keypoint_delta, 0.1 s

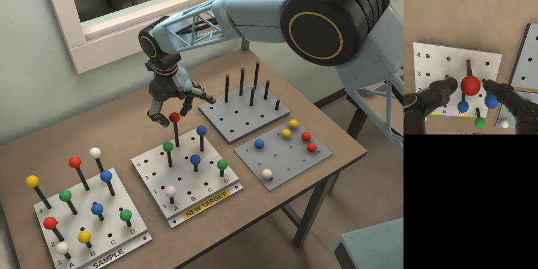R -94 790 746, 4 100 3, 80 -5 60, 40, tips 0 -33 176, 30 121 160, 0 31 177, -30 119 161. Base. Camera 1762, -1 76 65, 100 2 0

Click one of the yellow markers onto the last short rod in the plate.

R500499500496499497503499503t500499500i500502498m500500500r500505497 B500500500
